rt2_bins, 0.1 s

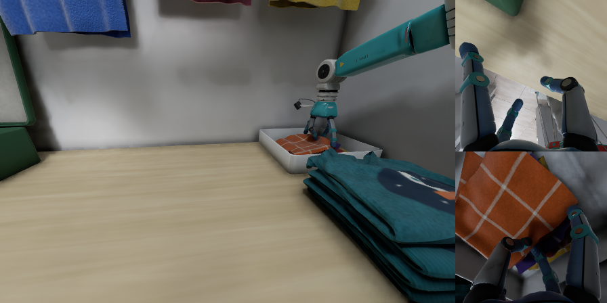R 535 -573 859, 0 0 -100, -29 -96 0, 0, tips 0 -7 122, 75 0 122, 0 6 122, -75 0 122. L 424 332 1003, 0 -1 -100, 82 -57 0, 44, tips 0 29 123, 94 0 111, 0 -29 123, -96 0 108. Base. Head -25 22. Camera 161 -39 1033, 84 -39 -38, -42 -91 0

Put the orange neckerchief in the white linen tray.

0 128 128 127 128 128 128 255 128 128 128 128 128 128 128 128 128 128 128 128 128 128 128 128 128 128 166 128 128 128 128 128 128 128 128 128 128 128 128 128 128 128 128 128
